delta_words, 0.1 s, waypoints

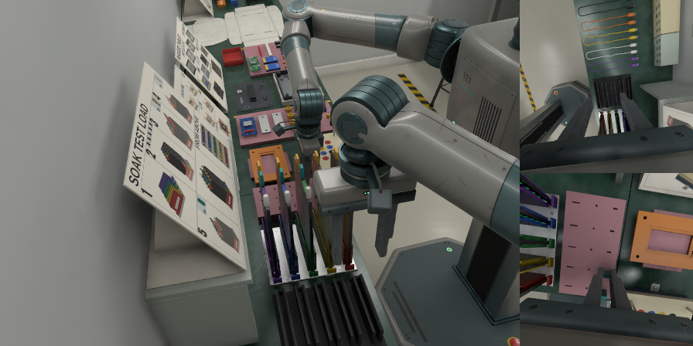R 43 847 936, -9 100 -1, -13 0 99, 15. L 98 539 415, 0 100 0, -99 0 -14, 60. Camera 893, -7 65 75, 99 11 0

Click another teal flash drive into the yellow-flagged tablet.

R right 2 up 93 near 18 tipaway 0 close 15 L right 0 tipaway 0
